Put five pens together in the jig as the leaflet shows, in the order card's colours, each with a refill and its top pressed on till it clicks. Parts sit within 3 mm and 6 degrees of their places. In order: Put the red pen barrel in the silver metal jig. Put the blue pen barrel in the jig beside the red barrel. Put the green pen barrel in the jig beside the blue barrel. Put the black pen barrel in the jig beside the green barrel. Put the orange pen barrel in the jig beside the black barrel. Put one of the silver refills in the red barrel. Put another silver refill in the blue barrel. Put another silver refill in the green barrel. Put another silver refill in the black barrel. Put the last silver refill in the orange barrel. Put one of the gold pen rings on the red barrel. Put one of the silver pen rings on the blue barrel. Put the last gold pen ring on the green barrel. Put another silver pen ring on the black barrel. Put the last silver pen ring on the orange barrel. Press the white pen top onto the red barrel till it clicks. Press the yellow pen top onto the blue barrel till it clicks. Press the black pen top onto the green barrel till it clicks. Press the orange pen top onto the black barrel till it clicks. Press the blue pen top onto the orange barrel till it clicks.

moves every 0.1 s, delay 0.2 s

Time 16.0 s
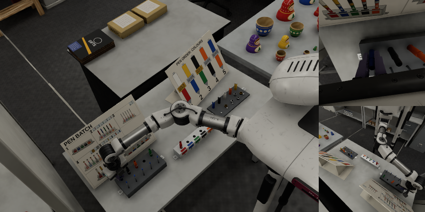C550 R412824412500600500569500573013e493752451

R507447503
R514446507
R524452513
R534460518
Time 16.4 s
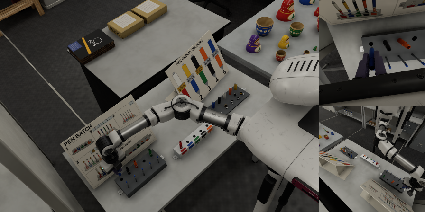C550 R414805413500600500569501573013e496742454

R542472522
R548484525
R551494527
R552499528500500499500
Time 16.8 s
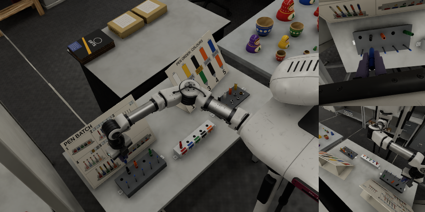C550 R428790421499600500569501573013e509733469

R553502528
R553502527
R552502527
R552502527
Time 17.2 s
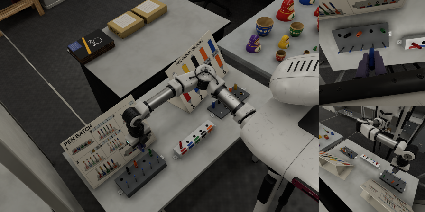C550 R450789433499600500569501573013e528731485

R552502528e555497521
R552503527e556497517
R552507527
R550514526500500499500
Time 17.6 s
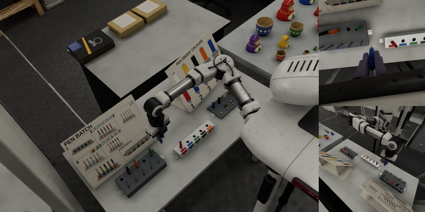C550 R471790445499600500569501572013e551730494

R545524524
R539533521
R527538515
R516537509
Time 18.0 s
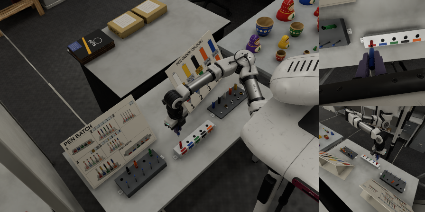C550 R490797456500600500569500573013e572735499

R507529503
R503518501
R500508500
R500503500
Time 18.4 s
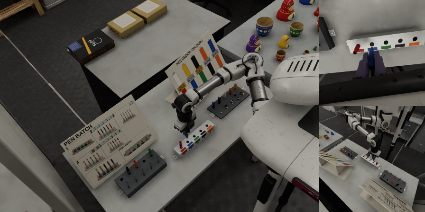C550 R496810459500600499569500573013e576740500

hold
hold
hold
R500506500
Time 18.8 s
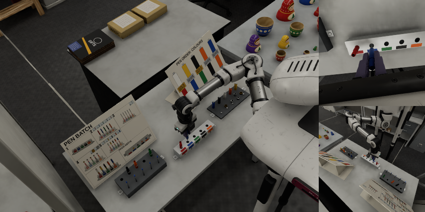C550 R497812459500600500569500573013e576741500

R500514499
R500519499
R500521500
R500521501
R500520500
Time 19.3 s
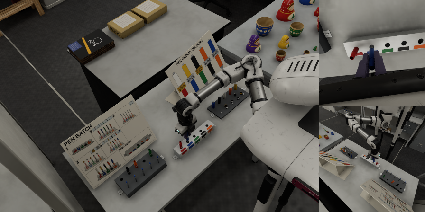C550 R497817459500600499569500573013e575744500

R500516500
R500511500
R500506500
hold
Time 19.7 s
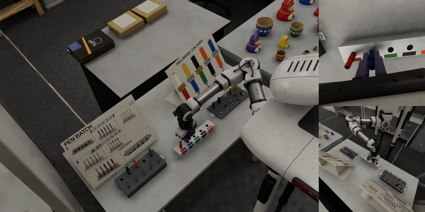C550 R497825459500600499569500573013e574748501

hold
hold
R500500500500500500517
hold
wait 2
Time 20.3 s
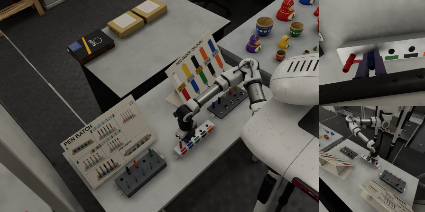C550 R497826459500600500569500573013e574748501

hold
hold
R500495500
R500486500
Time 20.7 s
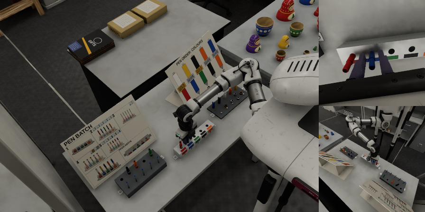C550 R497826459500600500569500573030e574748501

R499474500
R499462499
R493455497
R484453495
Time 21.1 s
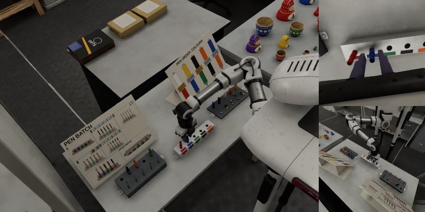C550 R496816459500600500569500573030e575743500

R472459492
R460470488
R452483486
R448492485
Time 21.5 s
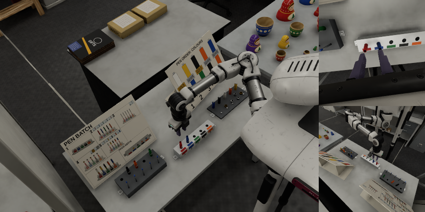C550 R483799454500600500569500573030e565734498

R448498485
R448502485
R450509485
R453518486
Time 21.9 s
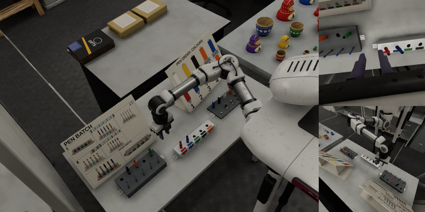C550 R464798449501600500569500572030e543734493

R463530490
R477542494
R490547498
R497546500
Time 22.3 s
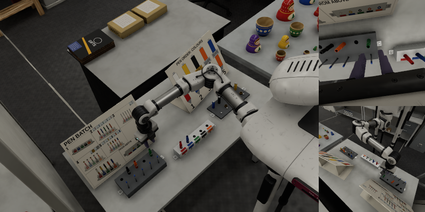C550 R449811443501600500569499573030e528741487

R499537501
R500527500
R500516500
R500508500
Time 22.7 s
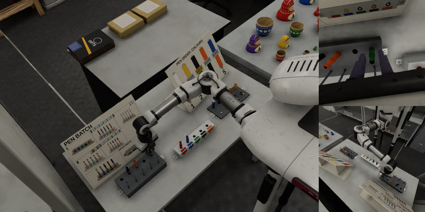C550 R448824444501600500569500573030e526749487

hold
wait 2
R500499500500500500470
hold
hold
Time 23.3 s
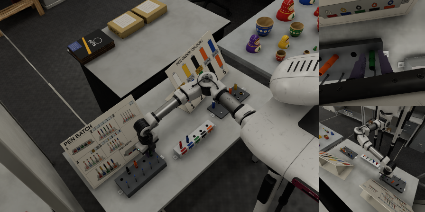C550 R448826444500600500569500573030e526750487

hold
hold
hold
hold
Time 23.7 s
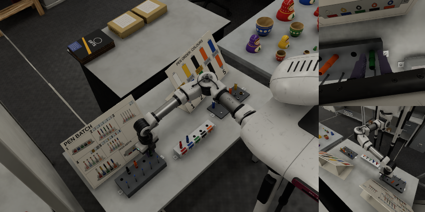C550 R448826443500600500569500573014e526750487

hold
R500495500
R501487500
R501474500
R500462500
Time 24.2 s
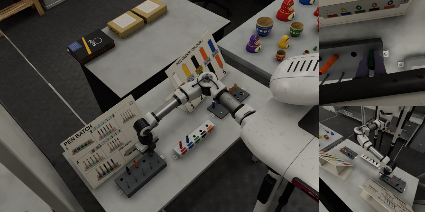C550 R448824444500600500569500573013e526749487

R506456502
R515456505
R528462511
R540471515
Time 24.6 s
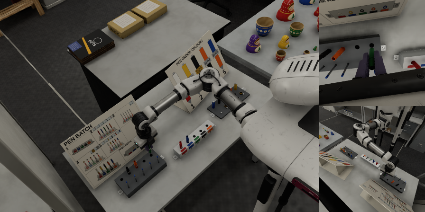C550 R450809444500600500569500573013e530740488

R547480518
R550485519
R552489520
R553491520
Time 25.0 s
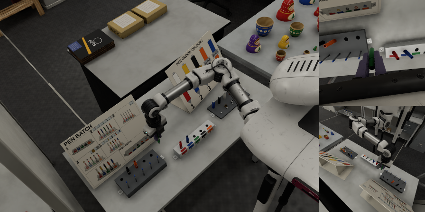C550 R466798451500600500569500573013e549734495

R553495520
R553500520
R549510518
R543522516
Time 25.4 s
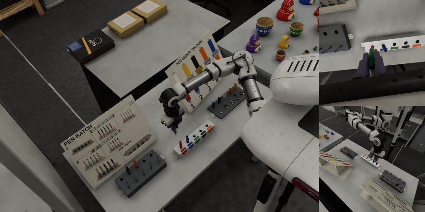C550 R491795461500600500569500573013e573733498

R533530513
R521533508
R510529504
R503522501
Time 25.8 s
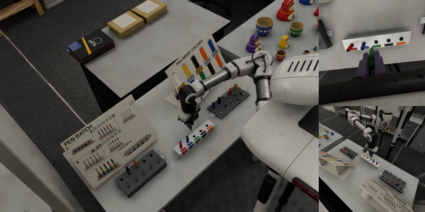C550 R504804466500600499569500573013e589739498

R501513500
R500505500
hold
hold
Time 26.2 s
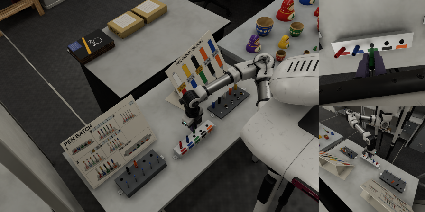C550 R505812466500600500569500573013e589741499

R500507500
R500514501
R500519501
R500520500
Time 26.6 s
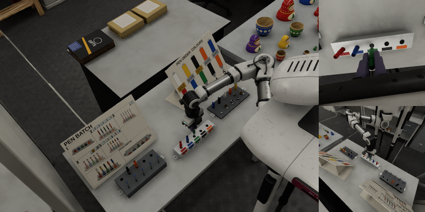C550 R506814467500600499569500573013e589743499

R499521500
R500519500
R500516500
R500511500501500500500
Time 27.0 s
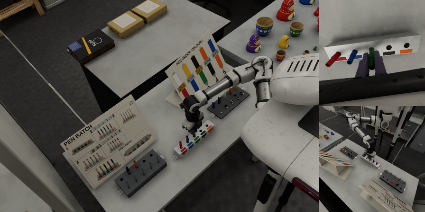C550 R505822467500600499569500573013e588747500

R500506500
hold
hold
R500500500500500500517
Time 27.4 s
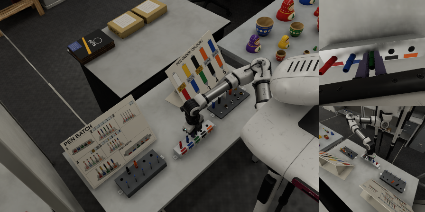C550 R505826467500600500569500573013e587748500

hold
hold
hold
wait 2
R500499500
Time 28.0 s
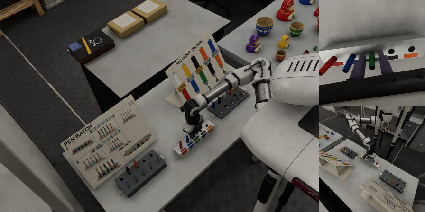C550 R505826467500600500569500573030e587748500

R500491500
R500481500
R500467500e505487498
R498458499
R490456495
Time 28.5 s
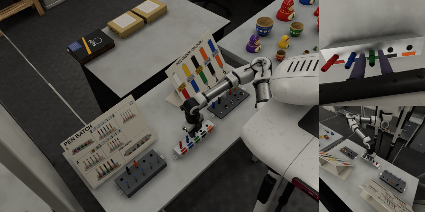C550 R506821467500600500569500573030e588745499

R480460489
R467471482
R457482478
R452491475
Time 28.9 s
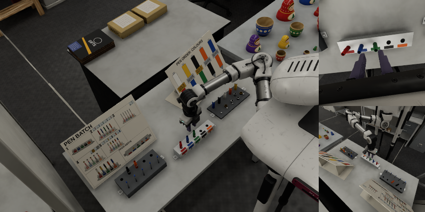C550 R498802463500600500569500572030e580737499

R452495474
R452497475
R451497475
R451497474499500501500
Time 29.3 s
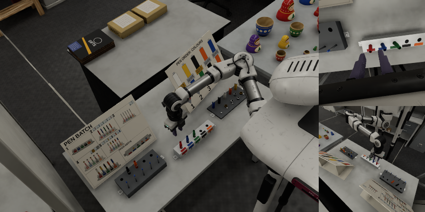C550 R481800453501600500569499573030e556735497

R451498474
R452498475
R452498475
R451497474
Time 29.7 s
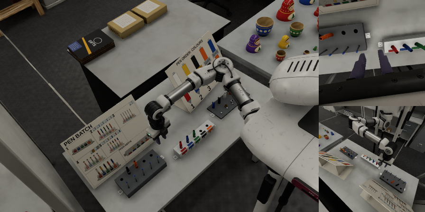C550 R461799442501600500569500572030e534735489

R451498474
R452501475
R453506476
R455514477
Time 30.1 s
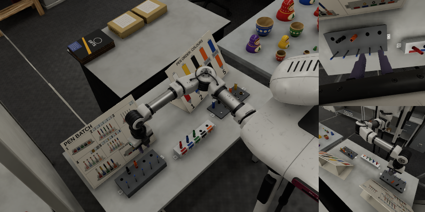C550 R438798429501600500569500573030e515737477

R459523479
R472536486
R485545494
R495546500
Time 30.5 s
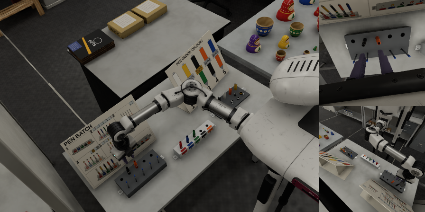C550 R423804421501600500569500573030e502743463

R499541501
R500531501
R500522500
R500511500
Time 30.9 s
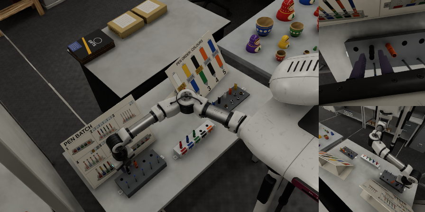C550 R421822420500600500569500573030e500752462

R500504500
hold
hold
R500500500500500500470
hold
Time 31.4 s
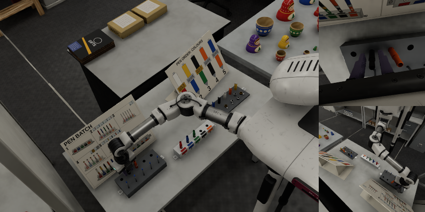C550 R421827420500600500569500573030e500753462

hold
hold
hold
hold
R500495500
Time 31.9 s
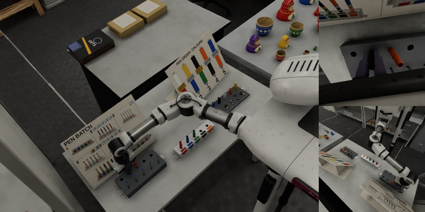C550 R421826420500600500569500573013e500753462

R500486500
R501472500
R501460501
R505452503
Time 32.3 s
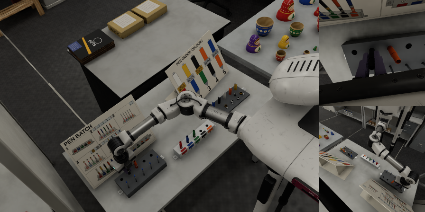C550 R421821420500600500569500573013e501750462

R511448506
R521450511
R531457517
R540468523
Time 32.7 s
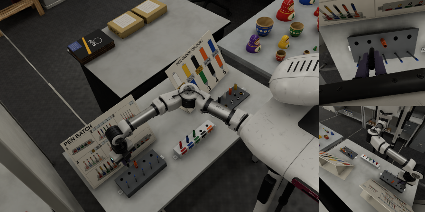C550 R426800422499600500569500573013e505740467

R546480526
R550489528
R552495528
R552498528
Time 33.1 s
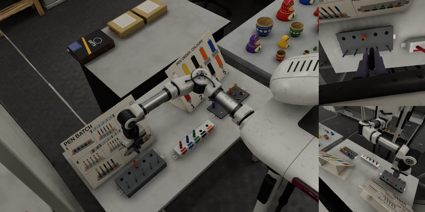C550 R444790433499600500569500573013e521733480

R552500529500500499500
R552500529
R552499529
R552499528
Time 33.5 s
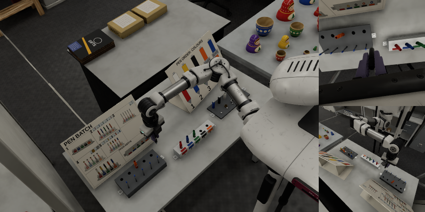C550 R465789445499600500569500573013e543731492

R552500528
R552500529
R551500529
R551504528
